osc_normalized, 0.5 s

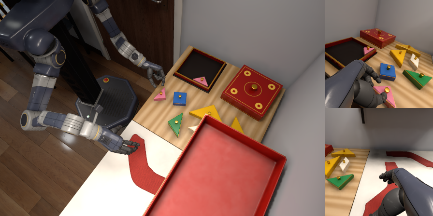R 500 -421 930, 29 50 -82, 87 -50 0, 96, tips 15 -12 123, 21 106 124, 4 106 125, -13 107 122, -28 104 102. L 532 -93 862, 40 -63 -67, -84 -54 0, 13, tips 15 -27 124, 15 -67 125, 7 -44 74, -9 -40 66, -21 -39 59. Base. Camera 760 -648 1806, -16 41 -90, 95 29 -4

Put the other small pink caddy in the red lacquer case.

[0.000, 0.000, 0.000, 0.000, 0.000, 0.000, -1.00, 0.000, 0.000, 0.000, 0.000, 0.000, 0.000, 0.000, 0.000, 0.000, 0.000, 0.000, 0.000, 0.000, 0.000, 0.000, 0.095, -0.122, -0.195, 0.005, 0.016, -0.012, 0.72, 0.000, 0.000, 0.000, 0.000, 0.000, 0.000, 0.000, 0.000, 0.000, 0.000, 0.000, 0.000, 0.000, 0.000, 0.000, 0.000, 0.000, 0.000]
